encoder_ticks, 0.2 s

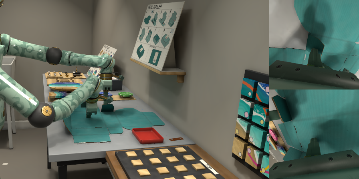R joints 52 9 -44 82 91 -102 78, 522 19 16, 1 54 -84, 0 -84 -54, 0. L joints 84 11 -75 51 111 -103 65, 620 86 54, -1 -17 -99, -8 -98 17, 0. Torso joints 305. Base. Camera 294 -1300 468, 32 92 -23, 95 -31 7
2644,2155,1550,2976,3081,892,2932,0,3006,2175,1199,2625,3314,881,2782,0,305,0,0,2048

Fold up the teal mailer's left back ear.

2640,2152,1548,2965,3073,895,2923,0,2987,2134,1198,2571,3281,919,2750,0,304,0,0,2048
